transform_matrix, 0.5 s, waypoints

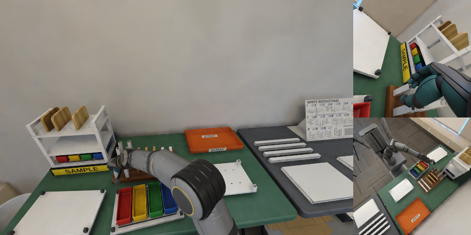R 504 374 875, 17 8 -98, 56 81 17, 27, tips 12 19 105, 18 59 105, 3 59 105. Base. Camera 30 150 1439, 85 -10 -52, -12 -99 0
matrix: -0.807 0.564 0.174 0.504 0.583 0.808 0.085 0.374 -0.093 0.170 -0.981 0.875; gripper: 0.027; thumb: 0.012 0.019 0.105; index: 0.018 0.059 0.105; middle: 0.003 0.059 0.105
base: 0.000 0.000 0.000

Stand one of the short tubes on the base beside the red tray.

matrix: -0.807 0.564 0.175 0.503 0.583 0.808 0.085 0.373 -0.093 0.171 -0.981 0.875; thumb: 0.013 0.020 0.105
base: 0.046 0.020 0.000
